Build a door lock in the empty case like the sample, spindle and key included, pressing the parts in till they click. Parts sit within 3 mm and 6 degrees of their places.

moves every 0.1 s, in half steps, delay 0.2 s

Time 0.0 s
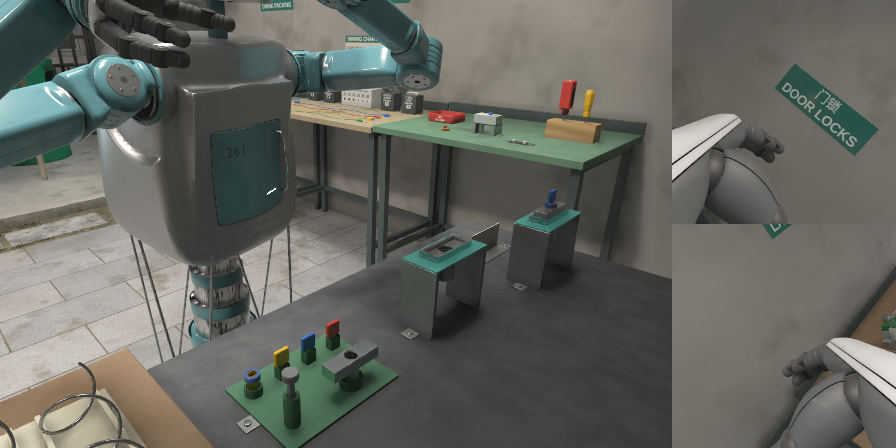C521 R473502371596526490485517403096t515488623i523605624m506606625e382535380 L530480431500507400400508500096t515512623i521394624m504394625e549518520

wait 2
Ri501500500
Ri502500500m501500500
Rm502500500
Rm502500500
hold
Ri501500500
hold
Ri501498501
R507510498496496504500t500505501i500491501m500494500
R517524493492488512500t500511501i500486501m500488500
R525538490490482518500t500512501i500488500m500488500
R529546488487478523500t500513500i500490499m500488500
R531554490486476525500t500512500i500489500m500488500
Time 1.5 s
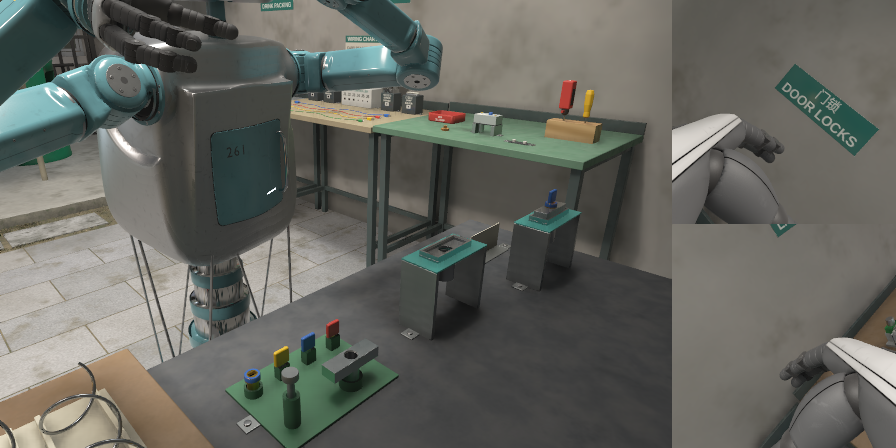C521 R475504371595529493488514402091t515493624i524596626m506601625e383537381 L530479431500507400400508500096t515512623i521394624m504394625e549518520

R528558490485474526500t500512500i500488500m500488500
R525560490485474526500t500513500i500487500m500488500
R522560490486476525500t500511500i500494500m500488500
R519562493484476524500t500509500i500495500m500495500
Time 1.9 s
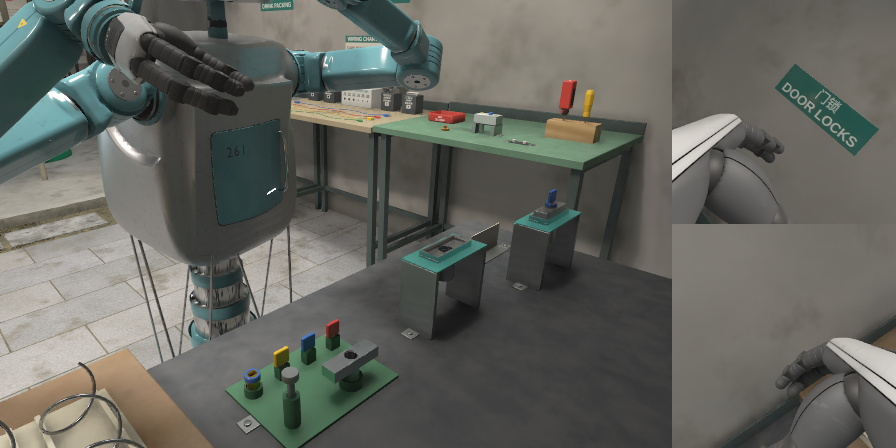C521 R481518369587548506506502400057t515510624i524581625m506584625e383543382 L530480431500507400400508500096t515512623i521394624m504394625e549518520

R517564493483476525500t500502500i500497500m500495500
R514566494485476526500t500503500
R511566494485476526500t500503499i500498499m500496499
R508566494486476525500t501515497i499493499m500492498
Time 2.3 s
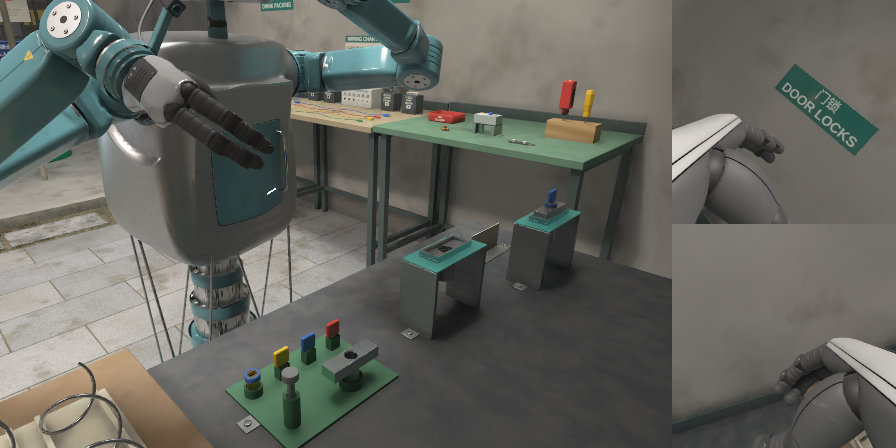C521 R484530368577562514522494403041t515519624i524574625m506576625e383545383 L530480431500507400400508500096t515512623i521394624m504394625e549518520

R505566494486474525500t500503500i500499500m500498500
R502566494486474525500t501509499i500495500m500496499e489486501
R498566493483476525500t499493502i500504501m500504501
R495564493483476525500
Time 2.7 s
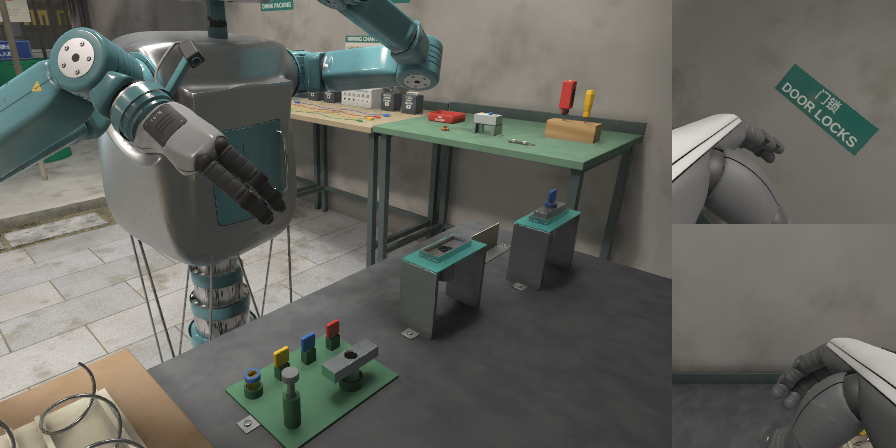C521 R486545367561577519541490409026t516528623i523569625m506569624e381545383 L530480431500507400400508500096t515512623i521394624m504394625e549518520

R494564492485476526500t499493501
R494562492486476525500
R494562492486476525500
R498562496490482518500
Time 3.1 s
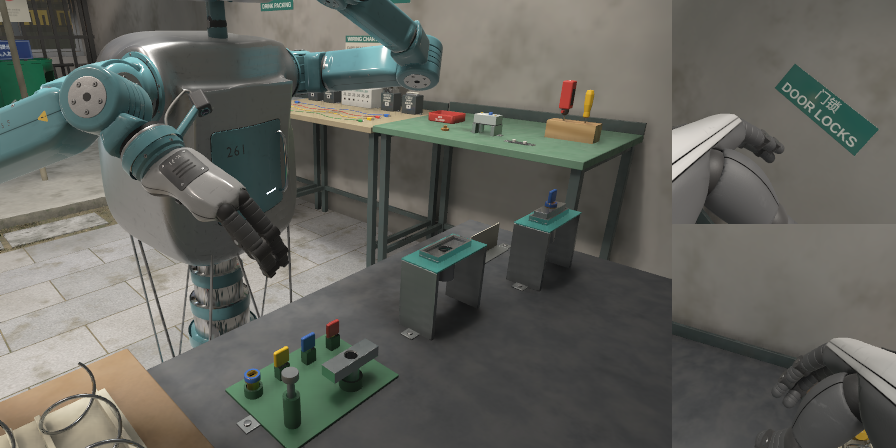C521 R484561365539590518560490421036t515522625i523573626m506573625e380541383 L530480431500507400400508500096t515512623i521394624m504394625e549518520

R506564502495492509500
R512568508
R513568509
R512562508
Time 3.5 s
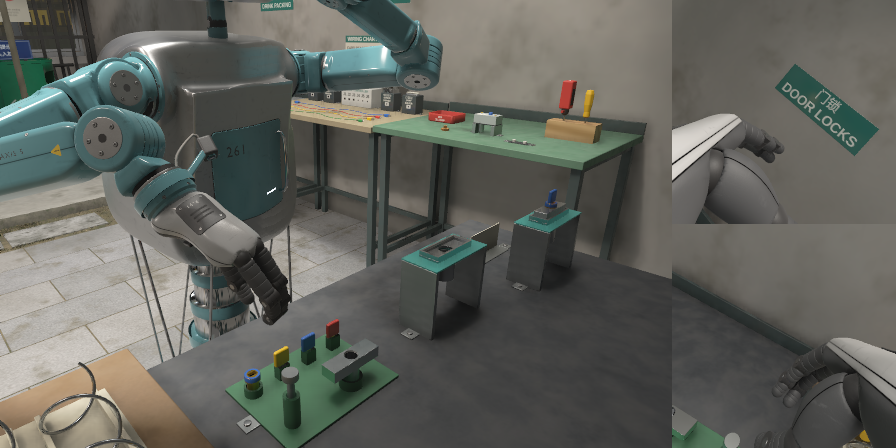C521 R484574365527595516569492428037t515521625i523573626m506573625e382546383 L530480431500507400400508500096t515512623i521394624m504394625e549518520

R510550506
R507534504
hold
hold
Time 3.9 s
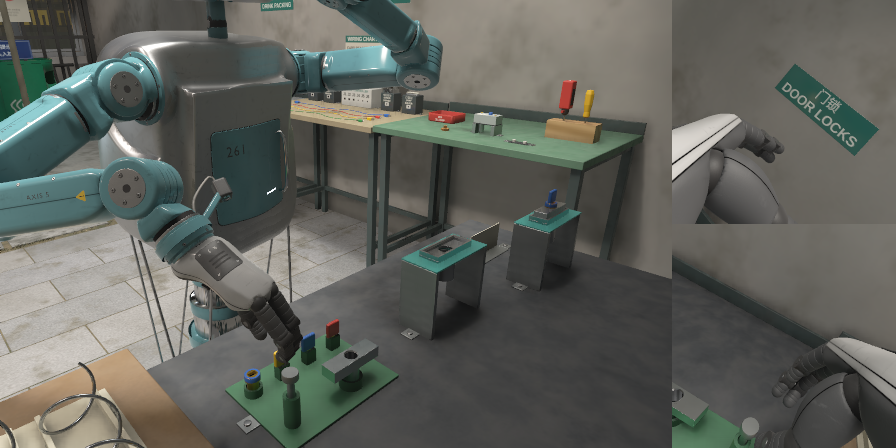C521 R486586366527595516569492428037t515521625i523573626m506573625e384553385 L530480431500507400400508500096t515512623i521394624m504394625e549518520

hold
hold
R501502501t500502500i500499500
R504514501i500498500m500498500
R510526501
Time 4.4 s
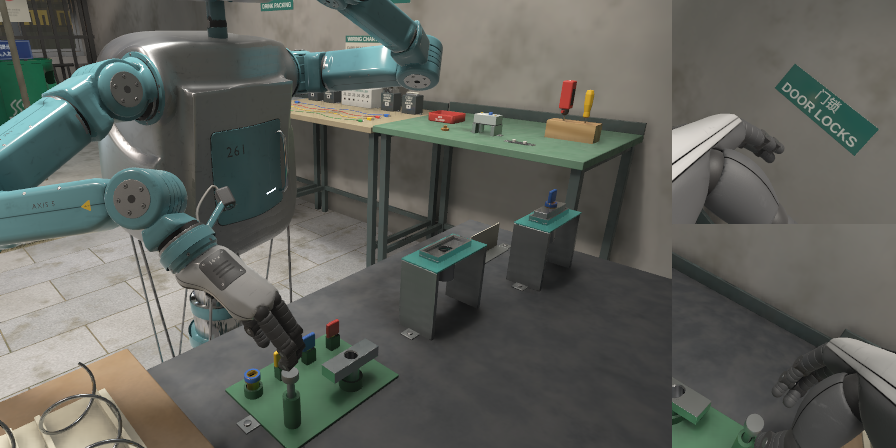C521 R487587366527595516569492428037t515521625i523573626m506573625e384553385 L530479431500507400400508500096t515512623i521394624m504394625e549518520

R514534502500498500500
R514538502
R510536504
R507530504
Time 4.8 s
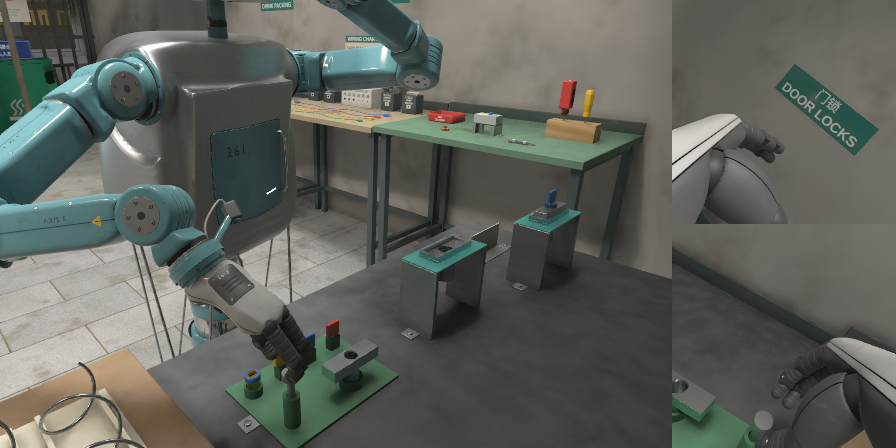C521 R489593367527595516570492429033t515523625i523571626m506571625e386556386 L530480431500507400400508500096t515512623i521394624m504394625e549518520

hold
R500506500
hold
R500500500t500505500i500495500m500495500
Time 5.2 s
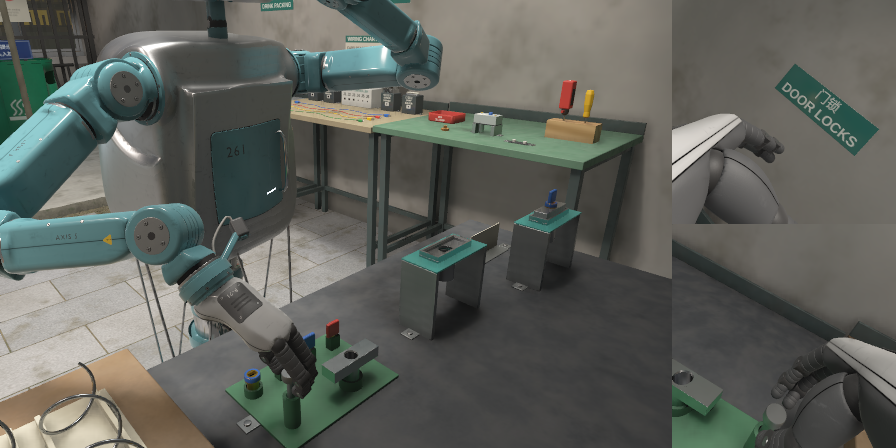C521 R490598367527595516570492429033t515523625i523571626m506571625e387560387 L530479431500507400400508500096t515512623i521394624m504394625e549518520

hold
Rt500505500i500494500
Rt500505500i500494500m500495500
Rt500505500i500494500
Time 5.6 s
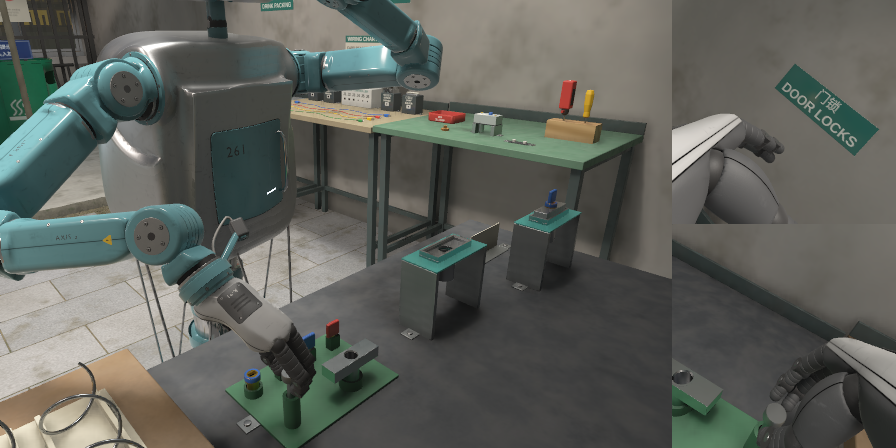C521 R490598367527595516570492429024t515527625i523566626m506566625e387560387 L530480431500507400400508500096t515512623i521394624m504394625e549518520

Rt500505500i500494500m500495500
Rt500500499i500499500m500495500
Rt500500499m500495500
Rt500504499i500496499m501500500
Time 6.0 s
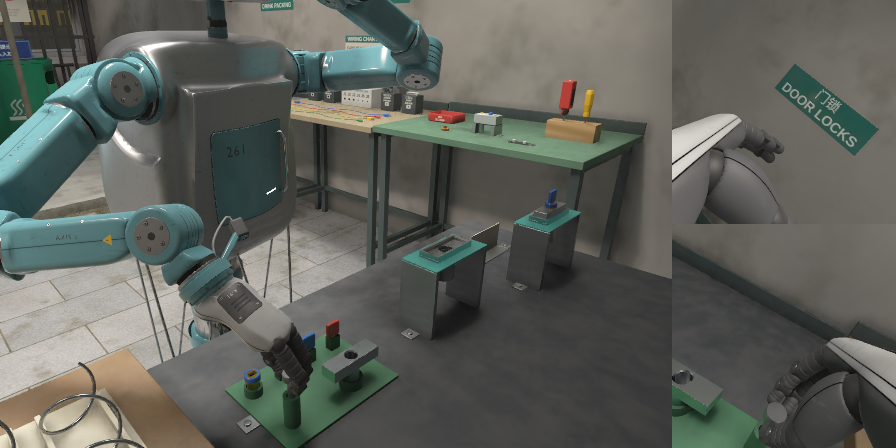C521 R490598367527595516570492429017t515530625i524562626m506562625e387560387 L530479431500507400400508500096t515512623i521394624m504394625e549518520

Rt501510498i500494499m500499499
Rt501511498
Rt501511497i499494498m500497498
Rm500496498
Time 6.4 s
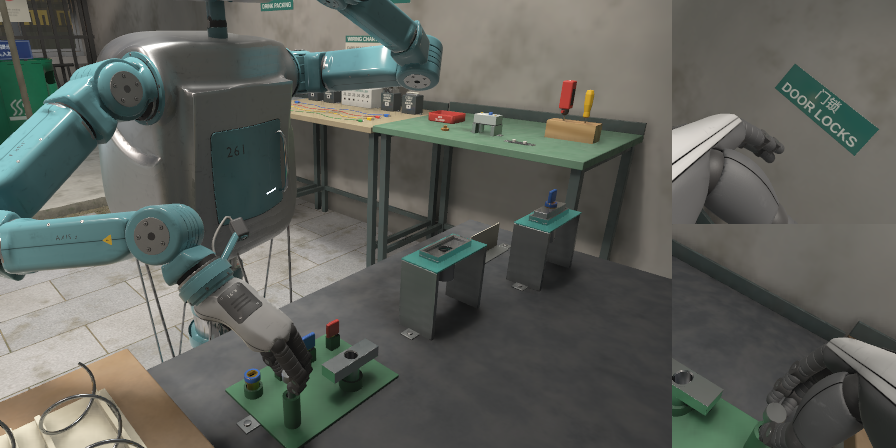C521 R490598367527595516570492429015t515531624i524561626m506561625e387560387 L530480431500507400400508500096t515512623i521394624m504394625e549518520

hold
hold
R500484500t502510498
R500468500
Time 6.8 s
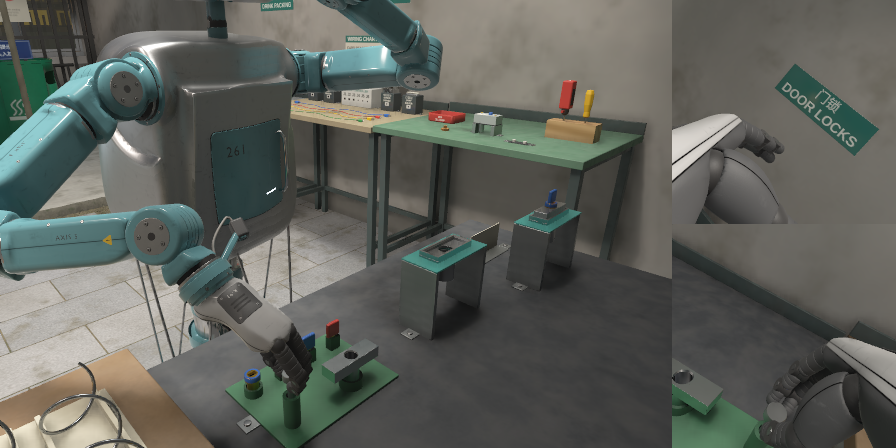C521 R490598367527595516570492429014t515531624i524561626m506561625e387560387 L530480431500507400400508500096t515512623i521394624m504394625e549518520

R501456499
R501450499
R501438501
R506428505t502512496i498492497m500496498
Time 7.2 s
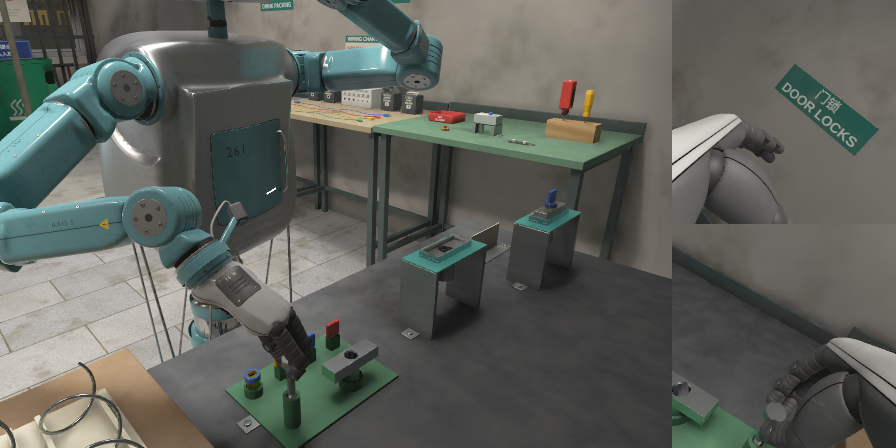C521 R490590367527595516570492429014t515531625i524561626m506561625e388557386 L530479431500507400400508500096t515512623i521394624m504394625e549518520

R524432527t502514496m500495498
R545444548i498491497
R561458567
R568466574
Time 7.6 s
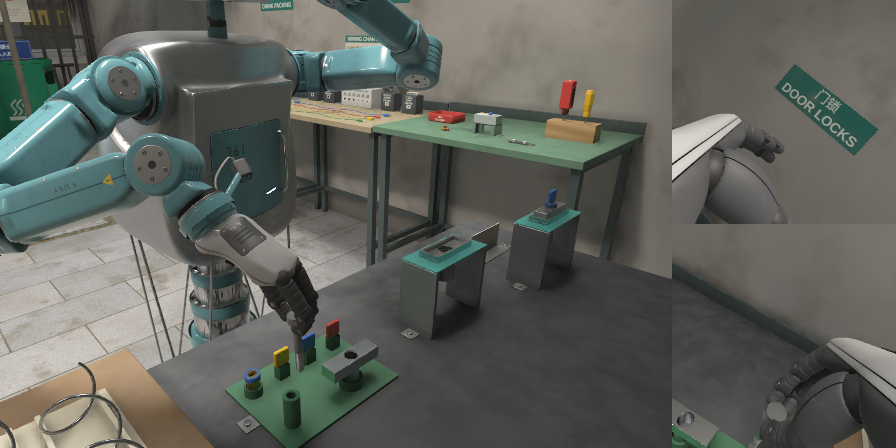C521 R493578371527595516570492429014t515532624i524561626m507560625e391555383 L530479431500507400400508500096t515512623i521394624m504394625e549518520

R571470577
R571470577
R570472578
R570472578
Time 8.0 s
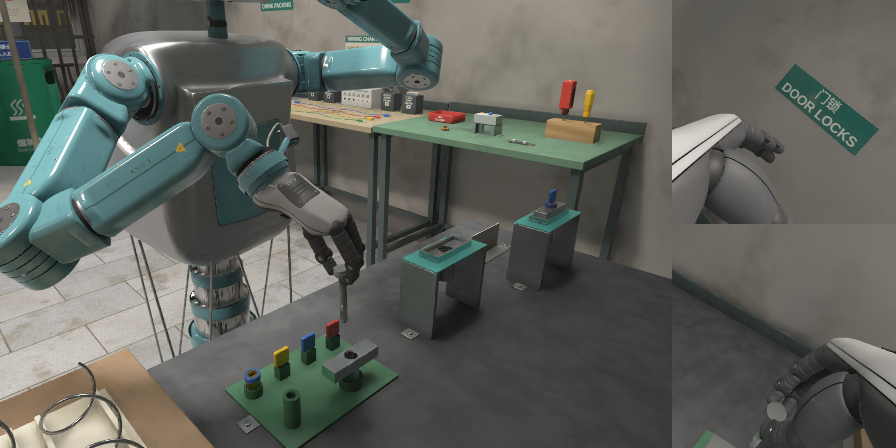C521 R510570388527595516569492429014t515532624i524561626m507560625e417562383 L530480431500507400400508500096t515512623i521394624m504394625e549518520

R571472577
R571472577
R573476578
R571482579
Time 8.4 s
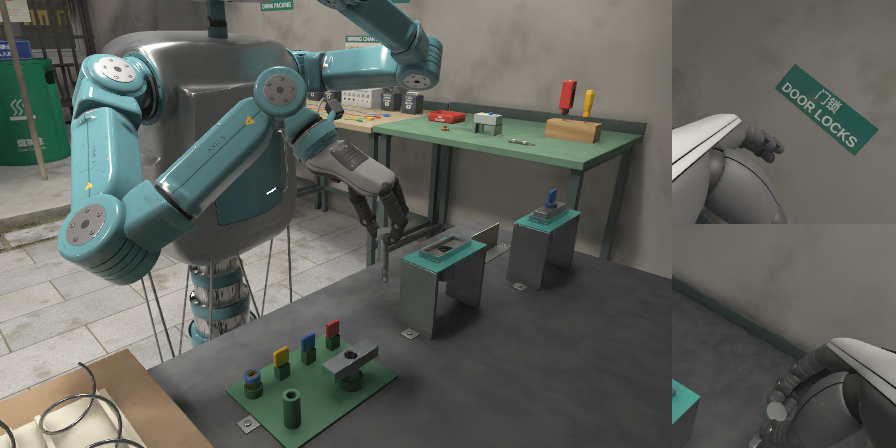C521 R525564404527595516570492429014t515532624i524561626m507560625e439562389 L530479431500507400400508500096t515512623i521394624m504394625e549518520

R571490579e583482545
R570496578
R564500570e563478543
R556502560e550470528
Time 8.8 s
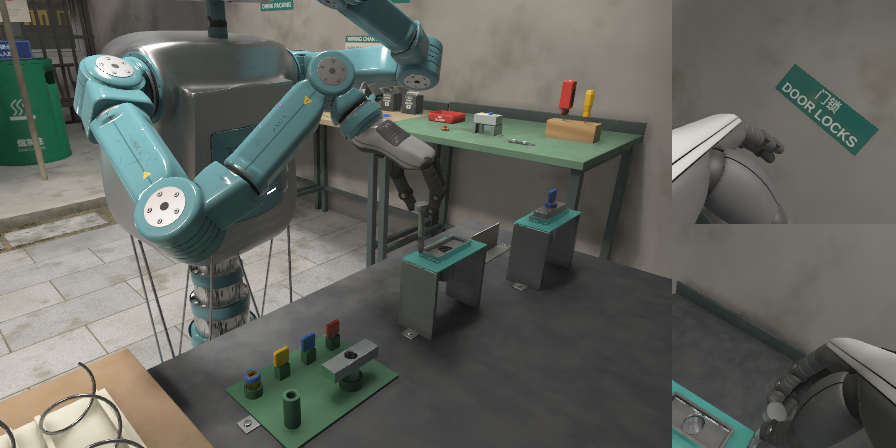C521 R540561421527595516570492429014t515532624i524561626m507560625e458559399 L530480431500507400400508500096t515512623i521394624m504394625e549518520

R541506544e532466512
R527510530e520474504
R512506513e508486499
hold
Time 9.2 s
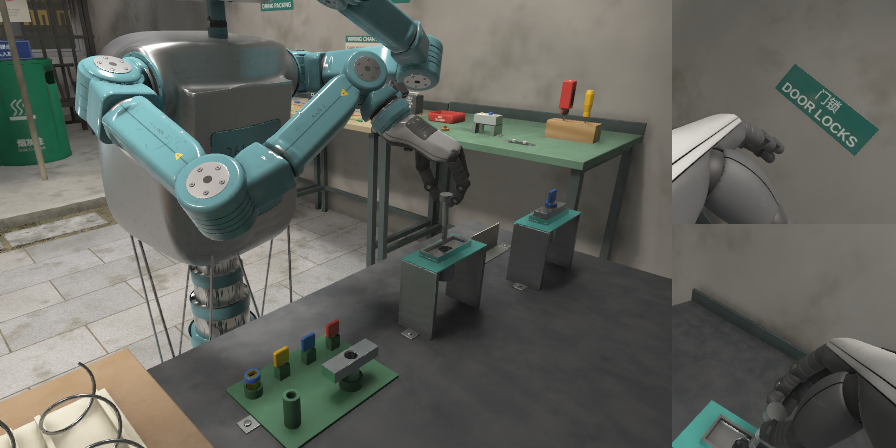C521 R549562430527595516570492429014t515532624i524561626m507560625e465554403 L530479431500507400400508500096t515512623i521394624m504394625e549518520

R500498500
hold
R500502500
R501512499500500506500
R503522497502500510500e503490497
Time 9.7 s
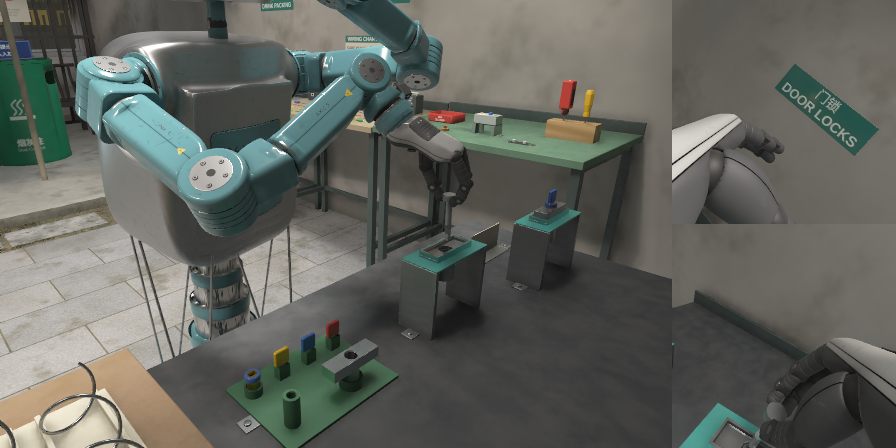C521 R550563432527595516570492429014t515532624i524561626m507560625e466552403 L530479431500507400400508500096t515512623i521394624m504394625e549518520

R503536497e495492490
R500546497e488506492
R499546499501500501500
R500540500
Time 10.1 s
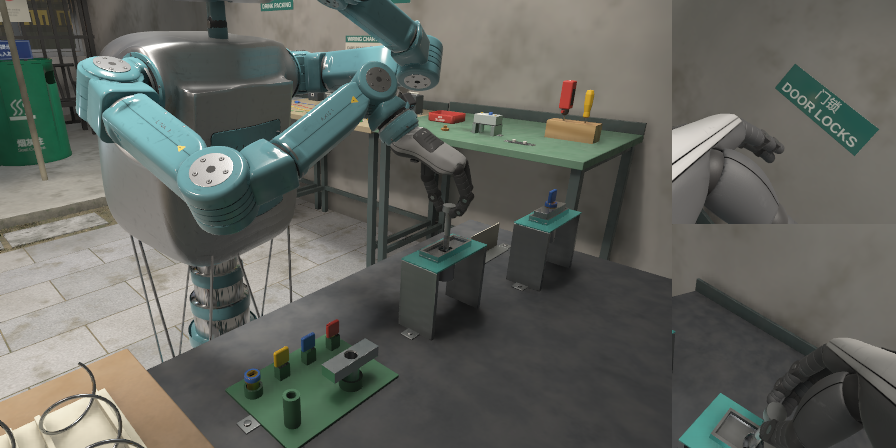C521 R550570431523596517570496429014t515532624i524561626m507560625e465552401 L530479431500507400400508500096t515512623i521394624m504394625e549518520

R500534500
R500526500
R500522500
R500520500t502511497i499493498m500497499
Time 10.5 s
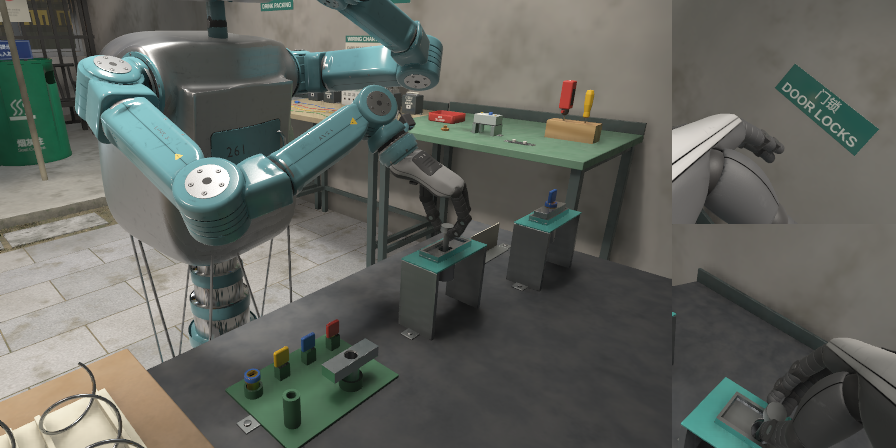C521 R550578431522596518570497429014t515532624i524561626m507560625e463556402 L530480431500507400400508500096t515512623i521394624m504394625e549518520

R500514500t501504499i500498499m500499499
Rt500499500i500501500m500501500
Rt500499500i500501500m500501500
Rt500498500i499502500m500502500
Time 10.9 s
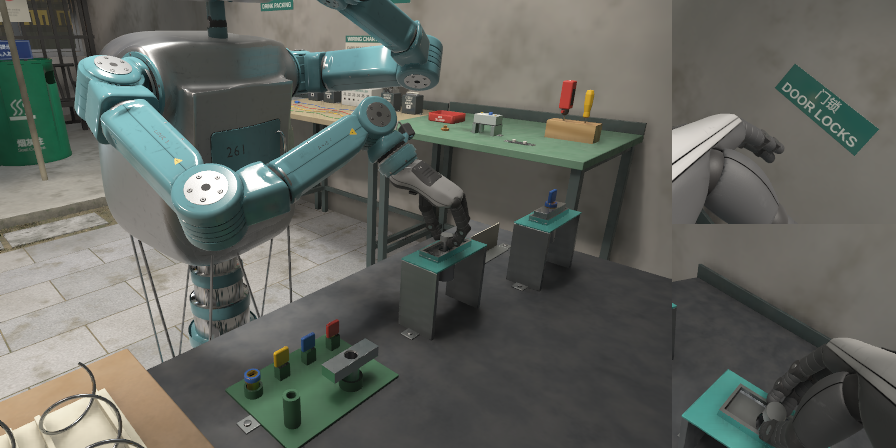C521 R550580431523596518570497429015t515531625i524561626m507561625e462557402 L530480431500507400400508500096t515512623i521394624m504394625e549518520

Rt500498500i500502500m500503500
Rt500496500i500504500m500504500
Rt500497500i500504500
hold
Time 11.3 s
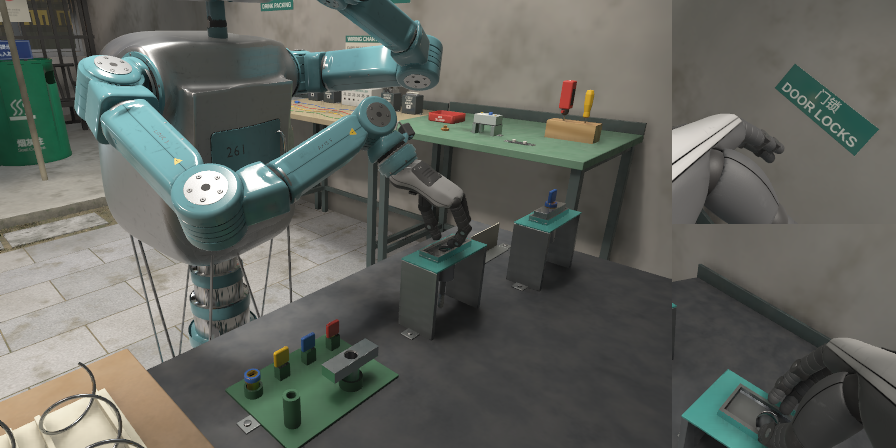C521 R550580431523596518570497429021t515528625i524564626m507564625e462557402 L530479431500507400400508500096t515512623i521394624m504394625e549518520

hold
Rt500501500
hold
hold
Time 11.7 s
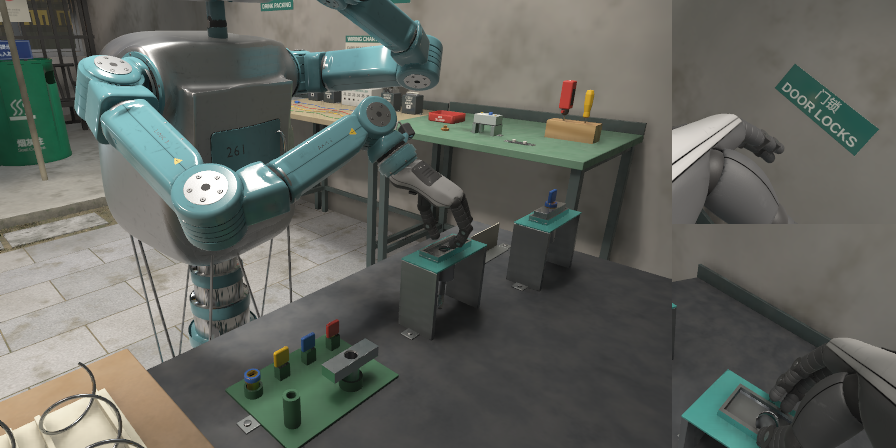C521 R550580431523596518570497429025t515526625i524567626m507566625e462557402 L530480431500507400400508500096t515512623i521394624m504394625e549518520

R496486496
R489470488t500498500i500502500m500503501
R477462474500500497500t500492500i500507500m500508501
R465466461501502496500i500507500m500508501
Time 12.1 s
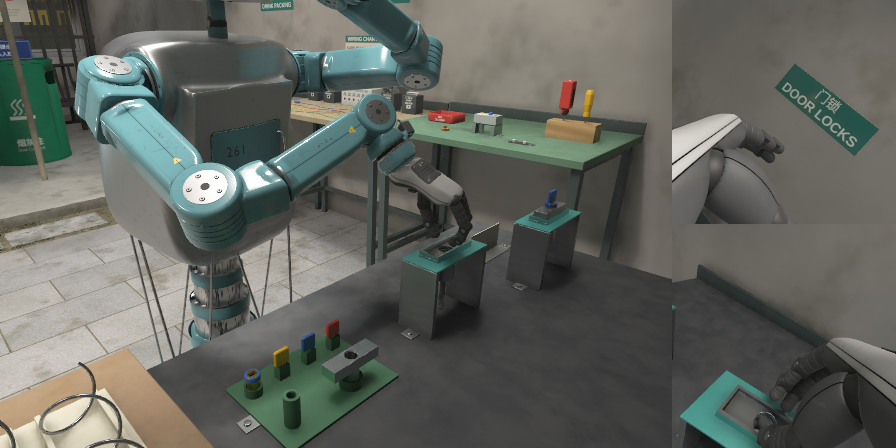C521 R549577430523596517570496429025t515527625i524568626m507567625e462556401 L530480431500507400400508500096t515512623i521394624m504394625e549518520

R450480445501504493500m500506500e446498452
R438494431501504493500e424504444
R432508426501504493500e410510447
R432516426501504493500e404512455
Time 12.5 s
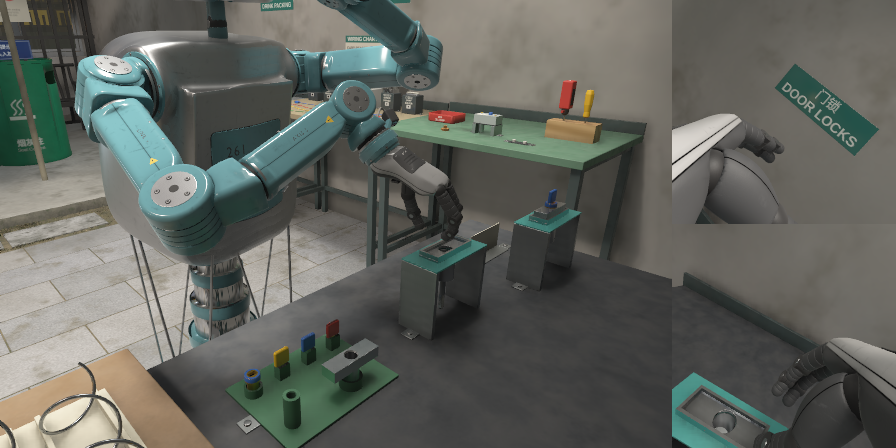C521 R539573419528595517568494427040t515520625i524574626m507575626e451556392 L530480431500507400400508500096t515512623i521394624m504394625e549518520

R434530430e403510462
R435538432e402504469
R437542433
R437544433
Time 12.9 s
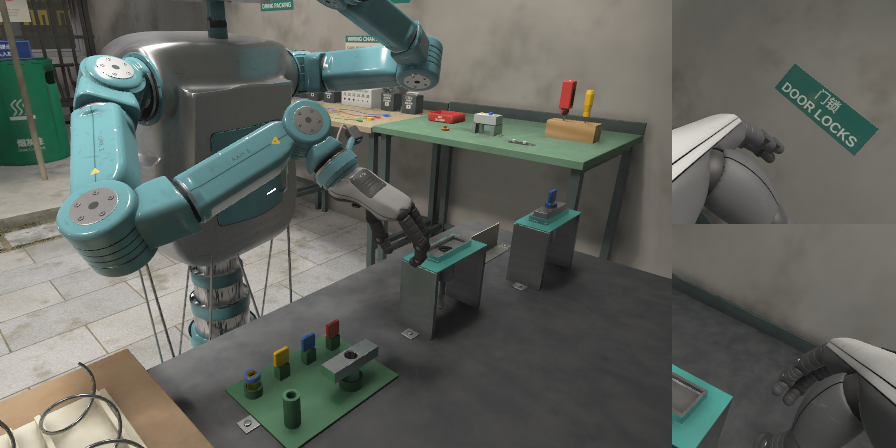C521 R527577406531594517567492426040t515519625i524574626m507575626e436558385 L530480431500507400400508500096t515512623i521394624m504394625e549518520

R438546434
R442546435
R453548445
R466550459
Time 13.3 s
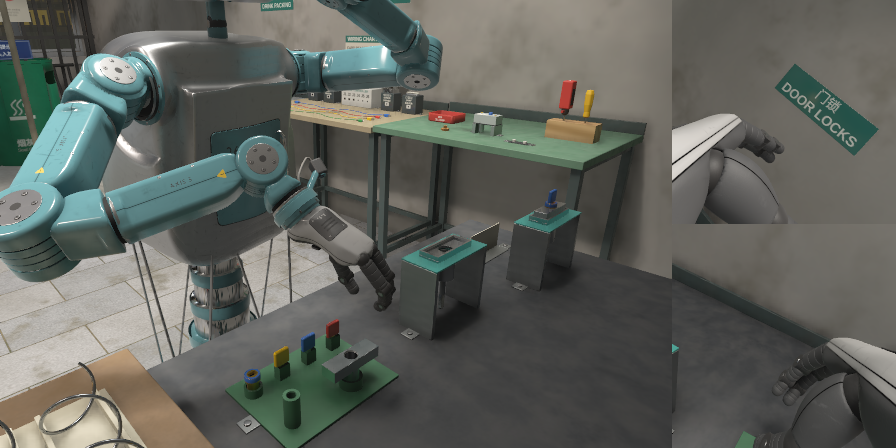C521 R512588390531594517567492426040t515519625i524574626m507575626e410556380 L530480431500507400400508500096t515512623i521394624m504394625e549518520

R482546476
R492538488
R498522496
R501508499
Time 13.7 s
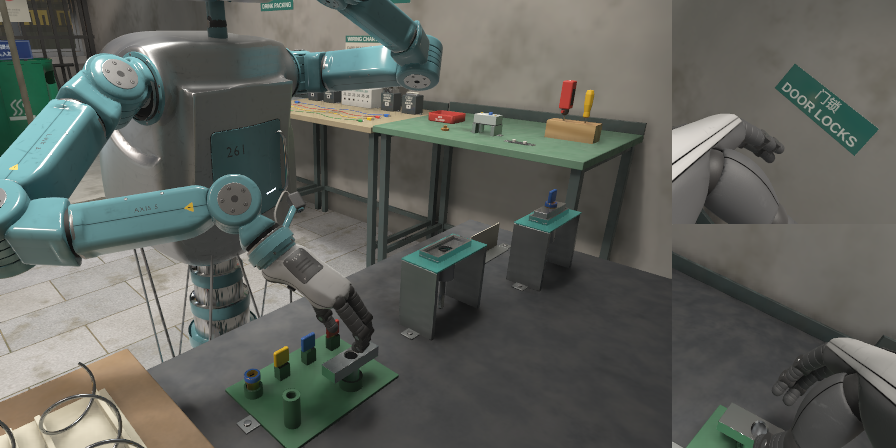C521 R507596384531594517567492426040t515519625i524574626m507575626e404556381 L530480431500507400400508500096t515512623i521394624m504394625e549518520

hold
hold
R503516503t500501500i500498500m500498500
R506532505e507510504
R509538505
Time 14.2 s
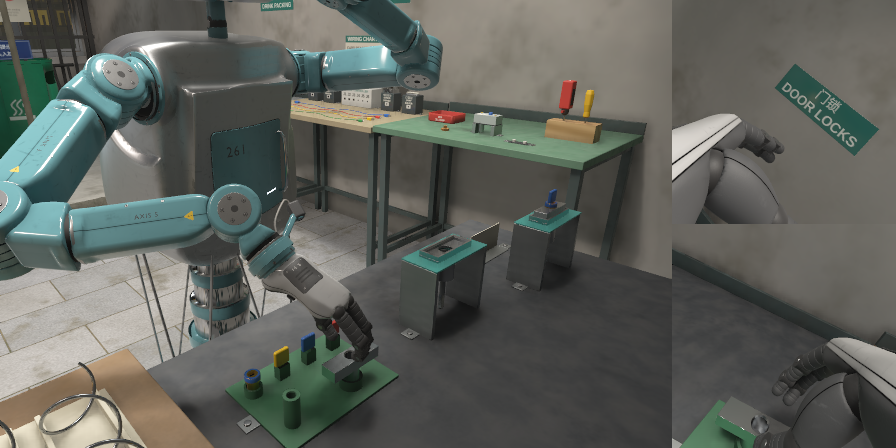C521 R507598384531594517567492426040t515519625i524574626m507575626e403557381 L530479431500507400400508500096t515512623i521394624m504394625e549518520

R509530505t500501500
R504520504
hold
hold
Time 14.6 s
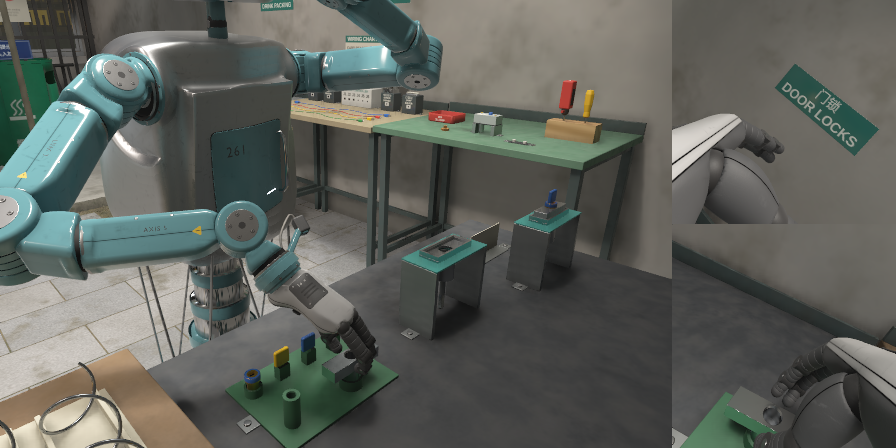C521 R509605385531594517567492426038t515520625i524573626m507573626e405559382 L530480431500507400400508500096t515512623i521394624m504394625e549518520

Rt500504500i500496500m500497500
Rt500506500i500494500m500494500
Ri500494500
Rt500505500i500494500m500494500
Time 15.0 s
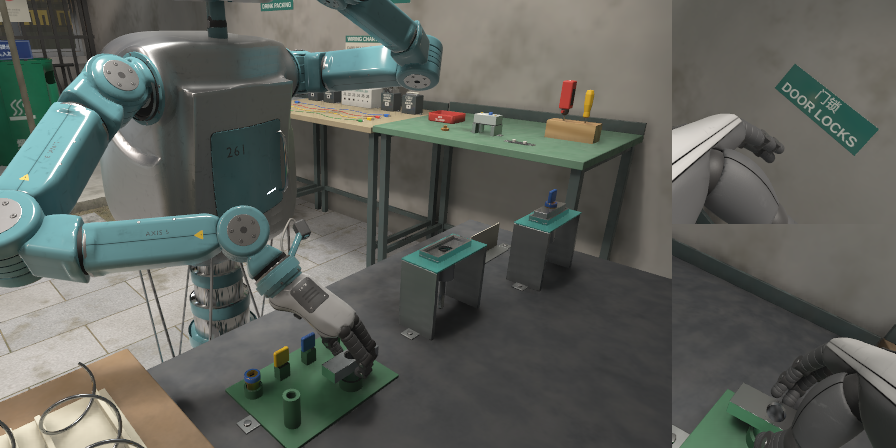C521 R509606385531594517567492426034t515522625i524571626m507572626e405560383 L530479431500507400400508500096t515512623i521394624m504394625e549518520

Rt500505500i500494500m500494500
Rt500505500i500494500m500494500
Rt500503499i500497499m500498499
Rt501509497i499496498m499497498
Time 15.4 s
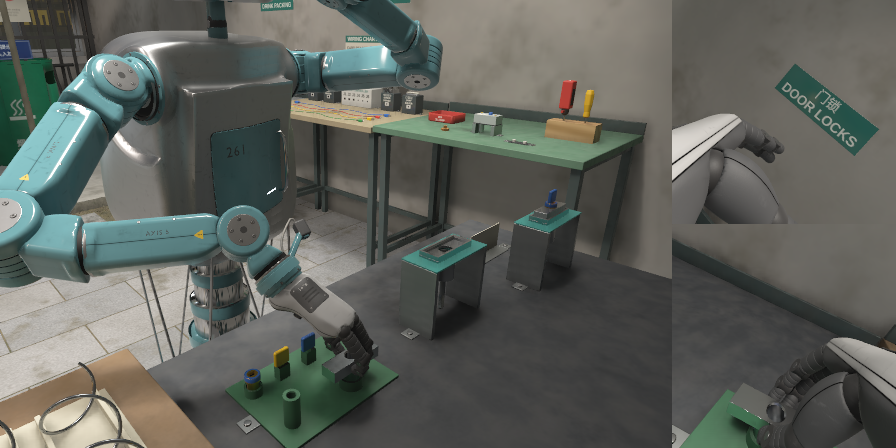C521 R509606385531594517567492426022t515527625i524564626m507565626e405560383 L530480431500507400400508500096t515512623i521394624m504394625e549518520

Rt501515495i499494497m499494497
Rt501517495i499493498m499493497
Ri499492498m500492497
hold
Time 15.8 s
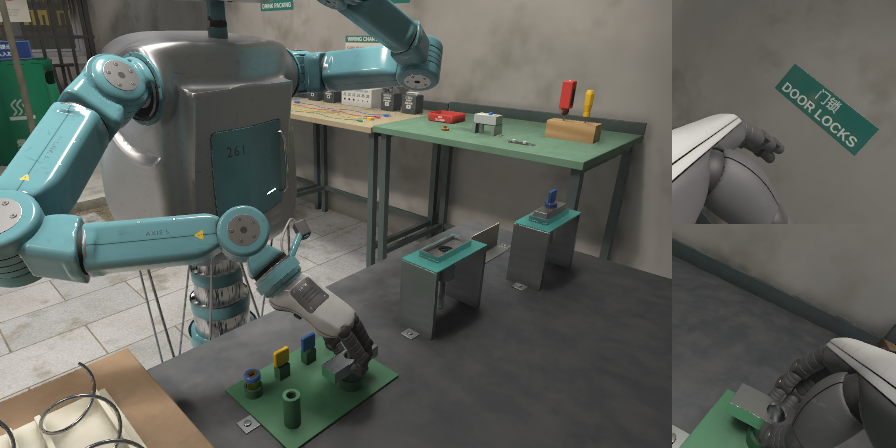C521 R509606385531594517567492426020t515529624i524563625m506565625e405560383 L530480431500507400400508500096t515512623i521394624m504394625e549518520

hold
R500484500
R501464501
R503442503
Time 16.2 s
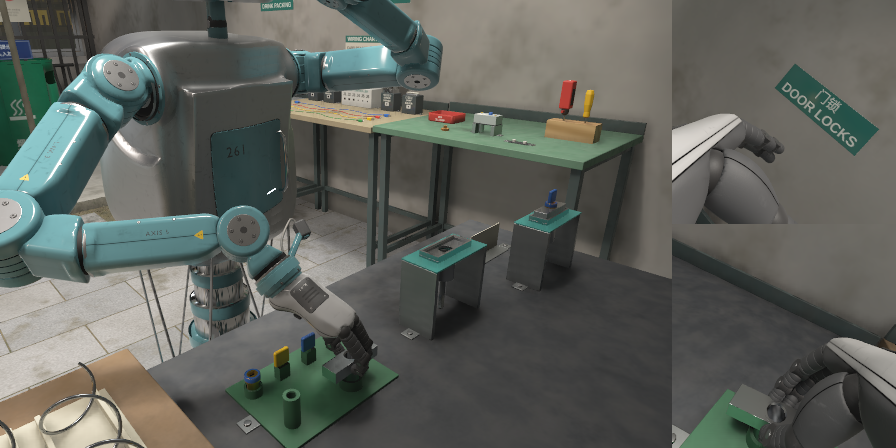C521 R509606385531594517567492426020t515529624i524563625m507564625e405560383 L530480431500507400400508500096t515512623i521394624m504394625e549518520

R507428507
R521420524
R538420544500502500500
R550424555500504500500e584498499
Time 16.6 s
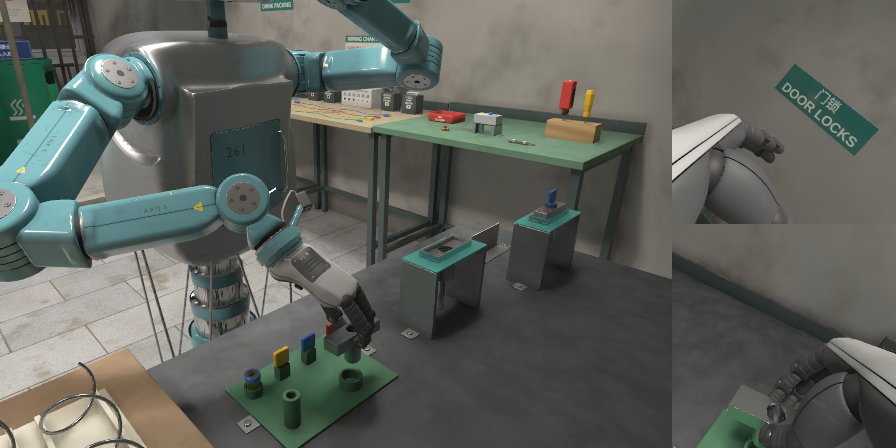C521 R511591387531594517567492426020t514529624i524562625m507564625e408556380 L530479431500507400400508500096t515512623i521394624m504394625e549518520

R555426559500504500500
R558432565501504501500
R561442570501504501500
R565458574t503516496
